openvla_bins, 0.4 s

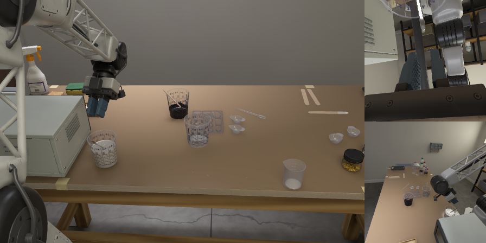R -260 -28 1017, -16 96 -23, 96 10 -25, 19. Camera 681, -5 -85 -52

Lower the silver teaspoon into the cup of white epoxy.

127 92 109 176 132 117 53
